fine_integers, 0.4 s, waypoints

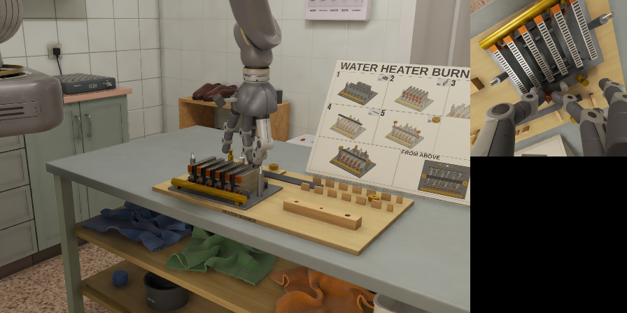R 597 -9 81, 1 3 -100, 20 98 3, 7, tips 0 -17 176, 30 95 176, 0 14 178, -30 95 176. Base. Camera -45 -833 389, 56 78 -28, 81 -58 1
59727,-870,8108,3210,31186,533,749,0,-1708,17553,3034,9503,17597,0,1371,17806,-3034,9508,17595,0,0,0

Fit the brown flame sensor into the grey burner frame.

59720,-867,7726,3210,31163,527,0,0,-1661,17503,3034,9463,17615,0,1223,17706,-3034,9468,17613,-5,0,-2
